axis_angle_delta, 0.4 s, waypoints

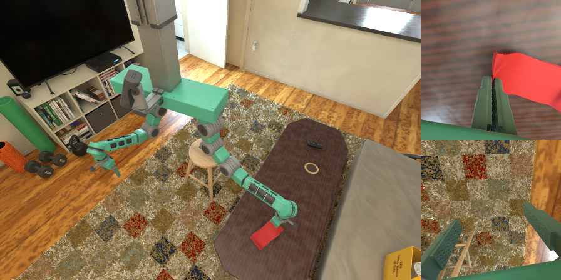R 330 -320 588, 0 0 -100, 0 -100 0, 104. L 170 746 481, -3 2 -100, 87 -49 -3, 3. Base. Camera 716 570 1733, -60 -28 -75, -42 91 0

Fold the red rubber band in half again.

right position: 0.0 0.0 0.0
left position: 4.8 -2.9 5.0; rotation: 0.46 0.89 0.00 13.8; gripper: 0.0
base: 0.0 0.0 0.0
